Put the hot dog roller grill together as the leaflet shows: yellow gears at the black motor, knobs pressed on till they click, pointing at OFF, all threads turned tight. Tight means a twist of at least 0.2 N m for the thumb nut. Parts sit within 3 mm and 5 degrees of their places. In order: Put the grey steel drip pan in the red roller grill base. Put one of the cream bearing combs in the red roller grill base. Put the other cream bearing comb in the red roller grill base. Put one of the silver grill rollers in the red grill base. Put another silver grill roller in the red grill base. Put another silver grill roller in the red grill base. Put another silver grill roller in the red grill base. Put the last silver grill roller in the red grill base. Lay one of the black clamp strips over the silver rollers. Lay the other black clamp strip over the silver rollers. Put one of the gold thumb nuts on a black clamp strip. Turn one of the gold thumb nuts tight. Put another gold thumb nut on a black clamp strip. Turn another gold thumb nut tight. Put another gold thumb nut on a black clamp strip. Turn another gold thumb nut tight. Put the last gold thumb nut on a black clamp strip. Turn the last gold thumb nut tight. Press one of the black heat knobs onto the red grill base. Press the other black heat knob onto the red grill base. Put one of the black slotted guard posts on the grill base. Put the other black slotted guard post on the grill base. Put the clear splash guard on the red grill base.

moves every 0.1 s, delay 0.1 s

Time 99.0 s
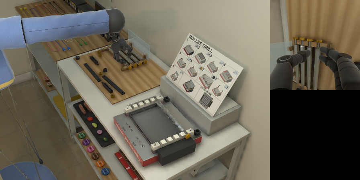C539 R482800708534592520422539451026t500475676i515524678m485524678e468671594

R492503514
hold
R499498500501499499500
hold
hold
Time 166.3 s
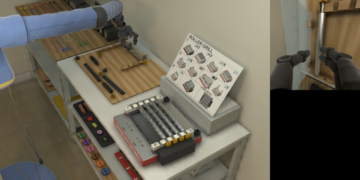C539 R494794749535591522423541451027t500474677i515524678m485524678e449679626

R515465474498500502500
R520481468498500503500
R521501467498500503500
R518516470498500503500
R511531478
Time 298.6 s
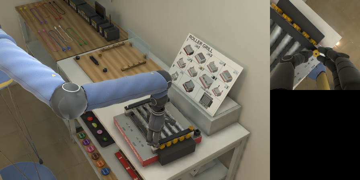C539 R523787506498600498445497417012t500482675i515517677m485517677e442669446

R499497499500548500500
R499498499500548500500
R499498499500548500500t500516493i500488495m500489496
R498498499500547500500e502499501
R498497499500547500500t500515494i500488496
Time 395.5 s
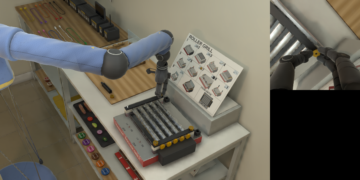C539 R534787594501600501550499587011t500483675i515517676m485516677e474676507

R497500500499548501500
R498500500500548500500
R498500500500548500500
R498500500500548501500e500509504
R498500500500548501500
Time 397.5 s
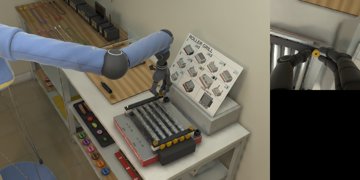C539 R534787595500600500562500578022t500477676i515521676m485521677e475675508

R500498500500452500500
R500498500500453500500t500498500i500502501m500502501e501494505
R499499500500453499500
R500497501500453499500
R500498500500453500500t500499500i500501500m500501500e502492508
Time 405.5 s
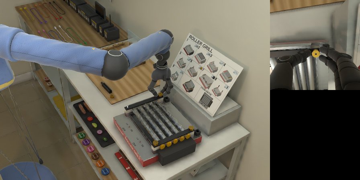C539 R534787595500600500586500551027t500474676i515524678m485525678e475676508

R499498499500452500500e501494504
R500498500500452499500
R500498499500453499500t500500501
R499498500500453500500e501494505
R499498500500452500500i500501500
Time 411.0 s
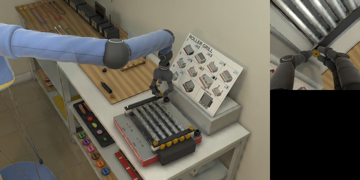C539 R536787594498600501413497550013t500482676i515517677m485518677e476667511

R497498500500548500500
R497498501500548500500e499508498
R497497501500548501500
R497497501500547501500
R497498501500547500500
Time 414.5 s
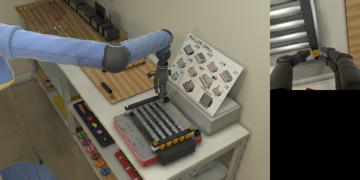C539 R535787595500600500460500592029t500474676i515525677m485525678e476668510

R499498500500452500500e502491508
R499498501500451500500
R499497502500451499500
R499497502500451499500
R498498502500450499500
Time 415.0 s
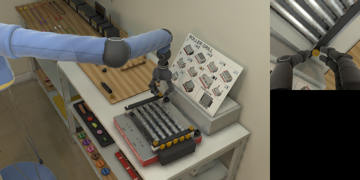C539 R536787595500600500403500524029t500474676i515525677m485525678e476663512

R498498502500450499500e502490508
R498499501500451500500
R498498502500451500500
R498499501500450499500
R498497501500450499500e501491509
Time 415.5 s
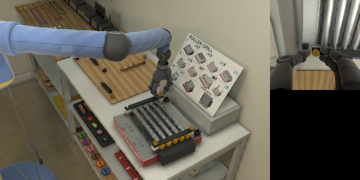C539 R536787596500600500424500435029t500474676i515525677m485525678e477658515

R497498500500450500500
R497497502500450500500
R497497501500451499500e501489510
R496499500500451499500
R497498500500451500500
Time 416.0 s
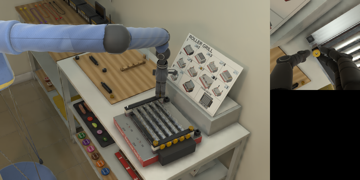C539 R535787596500600500507500400029t500474676i515525677m485525678e477651518

R497498500500450500500
R498497500500450500500e500488510
R497498499500451500500
R498498499500464500500
R498498499500484500500
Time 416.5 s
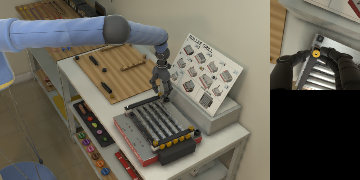C539 R534787596500600500580500440029t500474676i515525677m485525678e476644521

hold
hold
R498499501500500500500t500501500
R498499501499500498500t500505500i500492500m500492500
R498498501499500497500i500491500m500491500e501506501
R497498501499501498500t500505500i500496500m500496500e501510498
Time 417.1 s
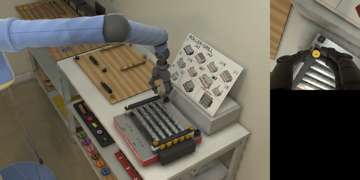C539 R534787596502600499582498443023t500477676i515522678m485522678e476644521

Rt500505500i500496500m500501500e502512501
R498498500500504500500t500504498i500498499m500496498
R499499500500510500500t500510495i500492497m500489496
R499499500500526500500t500511495i500492497m500488496
R499498501500542500500t500511495i500492497
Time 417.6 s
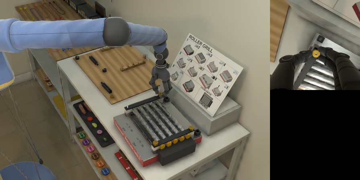C539 R534787596502600498575497433014t500482675i515517677m485520677e477648519

R499498501500549500500t500514495i500490497m500487496
R499498501500550501500t500516493i500489496m500485495
R499498500500550501500t500518492i500487495m500483494
R499497500500550500500t500517492m500484494e501513502
R499498500500549500500t500517493
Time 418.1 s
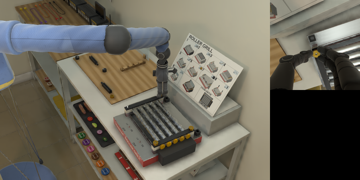C539 R535787596500600497492497400012t500482675i515516677m485519677e477655518

R498497500500546500500i500488496m500485495e501510504
R498497500500545500500t500516493
R498498500500546500500i500489496m500486495e500510502
R498498500500548501500t500515494i500490496m500486495
R498497500500550501500t500514494m500487495
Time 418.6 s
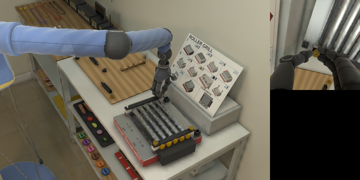C539 R536787595498600498418497443012t500482675i515516677m485519678e477660516

R498498500500550500500m500488496
R498498500500549500500i500491497e501511497
R498498500500548500500t500513495
R497498501500548500500
R497498501500548500500i500491497m500488496
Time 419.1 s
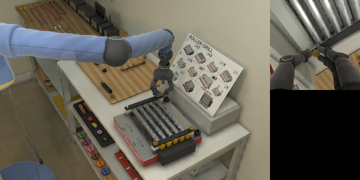C539 R536787594497600501405497532013t500482676i515516677m485519678e476666512

R498498501500548500500t500512495i500492497m500489496
R498498501500548500500i500493497e498509497
R498498501501548500500m500490496
R498498501501547500500
R498498501500547500500t500511495
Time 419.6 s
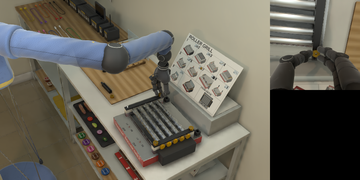C539 R535787594499600502458497591013t500482676i515516677m485518678e475670508

R498498502500548500500t500512495i500492497e500508500
R498498502500548500500
R498498501500548500500t500513495i500492497m500489496
R498498501500548500500t500514494i500491496
R498498501500548500500e499507501
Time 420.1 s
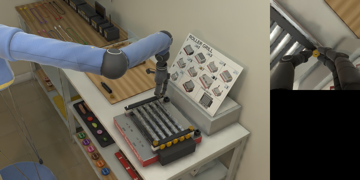C539 R534787595501600502553497585013t500481676i515516677m485518678e474675506

R498498502500548500500
R498498502500547500500
R499498501500547500500e501508506
R499498501500548500500t500515494m500488496
R499498501500544500500
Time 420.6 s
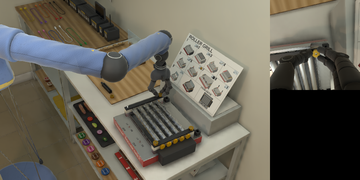C539 R534787595503600500599497511013t500482676i515515677m485518677e474679507

R498498500500526500500
R498498500
hold
hold
R499497499500499501500t500510496i500493498m500491497e501496504
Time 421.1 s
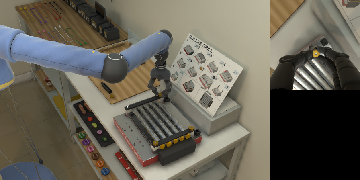C539 R534787596502600500598497479013t500482675i515516677m485518678e474680507

R499496499500498502500t500503499i500498499m500497499e503493508
R499496500500494502500t500499500i500501500m500501500e503488508
R498497500500487501500t500498500i500502500m500502500e503484507
R498497499500475500500t500497500i500503500m500504500e502485505
R499497499500465500500t500496500i500504500m500504500
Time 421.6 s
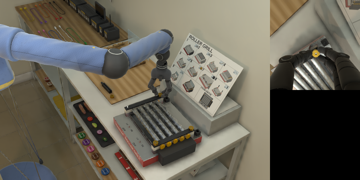C539 R534787595500600500600500493017t500480676i515518677m485520678e475673509

R499498499500458500500t500497500e501492505
R499498499500454499500i500503500m500502500
R499498499501452499500t500498500i500503500
R499498499500451500500m500501500e500493504
R499498499500451500500m500501500
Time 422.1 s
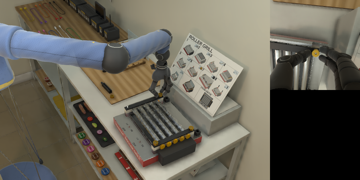C539 R534787595500600500572500569025t500476676i515523677m485524678e476668510

R500497500500452500500t500499501i500502501
R500498500500452500500e501492508
R499498500500451499500
R500497500500451499500t500499500
R499498501500452500500e503493507
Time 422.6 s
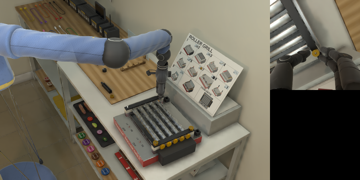C539 R535787594500600500489500599028t500474677i515525678m485525678e476663511

R499498501500452500500
R499498501500451499500
R499498501500451499500
R499498501500454499500
R499499502500456500500
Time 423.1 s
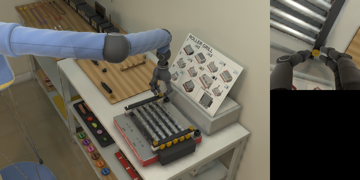C539 R535787595500600500414500552029t500473677i515525678m485525678e476659513

R499498501500456500500
R499497502500454499500
R498498501500452499500e501489509
R498498502500450500500
R498498502500449500500
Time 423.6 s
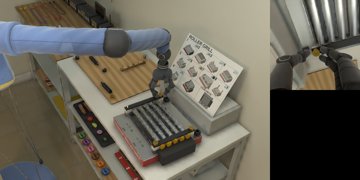C539 R536787595500600500405500467029t500473677i515525678m485525678e477653517

R497498501500449499500
R497498501500449499500e501490511
R497498501500449500500
R497499501500459500500
R498501500500479500500
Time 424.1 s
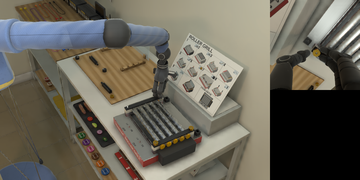C539 R535787596500600500472499404029t500473677i515525678m485525678e477647521

R499501500
hold
hold
Rm500501501
Rm500502501
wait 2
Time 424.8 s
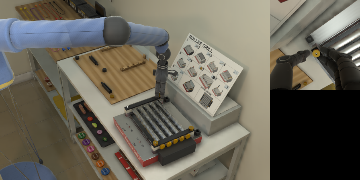C539 R535788596499600499482499402029t500473677i515525678m485524677e477647521

R498498500e501510498
R498495500501499499500m500502502e500511493
R498495500501495499500m500502501e500511493
R498496500500488500500m500499500e501514497
R497498500500475500500m500499499e501510500
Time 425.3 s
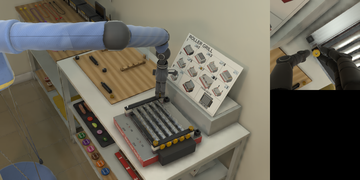C539 R535787596500600500491500400030t500473677i515525678m485526679e477650518

R497499500500464500500
R498498501500458499500
R498497501500455499500
R497498500500454500500
R497499499500455500500
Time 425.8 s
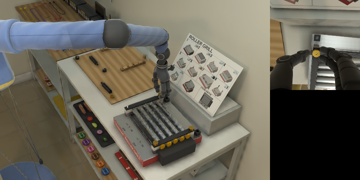C539 R534787596500600500564500423029t500473677i515525678m485525678e476647519

R498499499500470500500
R498499499500488500500
hold
hold
R498498500499501498500t500503500i500497500m500498500
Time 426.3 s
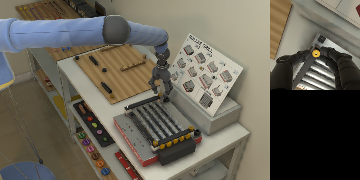C539 R534787596500600500582500443029t500473677i515525678m485525678e476645520

R498498501498501497500t500511500i500490500m500490500e501507501
R498498501t500506498i500495499m500496499
Rt500502500i500497500m500498500e501511499
R498499500500504500500t500503499i500498499m500497499
R498498500500511500500t500512496i500491497m500490497
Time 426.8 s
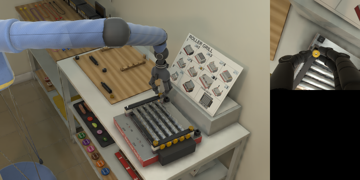C539 R534787596502600498581497441018t500480676i515519678m485521678e476648519

R499498501500527500500t500520492i500485494m500484494
R499498502500542500500t500517493i500487495m500486495
R500498501500550500500i500487495
R500498501500551500500t500518491i500485494m500485494e502514504
R500498500500551500500t500520491i500483494m500483494
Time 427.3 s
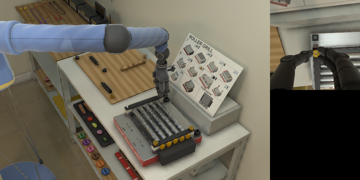C539 R535787596501600497519497402011t500484675i515517677m485518677e477654518

R500498500499551500500
R499498500500549500500m500484494
R499498500500546500500e501507503
R499498499500544500500t500518491i500484493m500485494
R498498500500547500500t500518492i500485494
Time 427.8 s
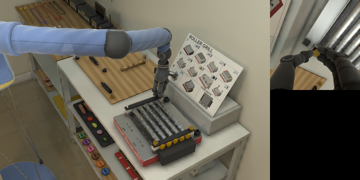C539 R536787596498600498435497424011t500484675i515516678m485518677e477658517

R498498499500550501500
R498498499500550501500t500517492i500486494m500486495e500512499
R498498499500549500500
R497498500500549500500
R497498500500549500500
